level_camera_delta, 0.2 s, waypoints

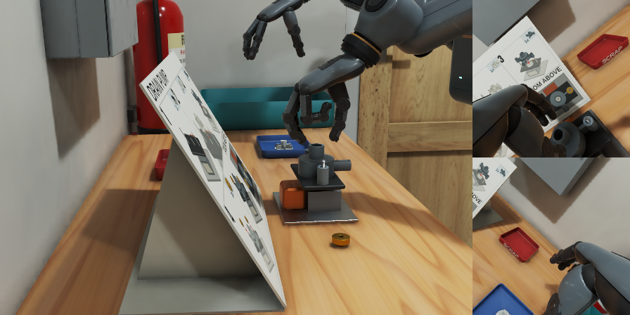R 89 108 1289, 0 100 0, -98 0 -19, 96, tips 17 -13 122, 29 106 123, 6 107 125, -18 107 121. L 131 209 898, -1 100 1, 100 1 5, 40, tips 17 -19 123, 26 -75 124, 6 -75 124, -13 -40 67. Camera 341, 0 27 96, 100 2 0

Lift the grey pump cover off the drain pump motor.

R500500500 L502513500500500500493t500495500i500505500m500505500r500500500
